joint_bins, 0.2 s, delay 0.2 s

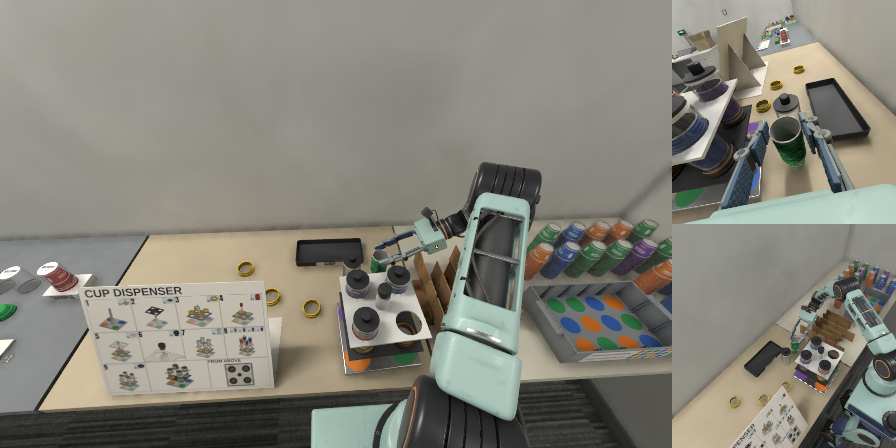R joints 28 68 -4 74 51 91 28, 518 -51 139, -7 90 -43, 100 8 1, 51. Torso joints 413. Base. Camera 2 130 773, 72 -4 -69, -6 -100 0

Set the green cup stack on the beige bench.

128 129 128 127 128 129 129 87 128 128 128 128
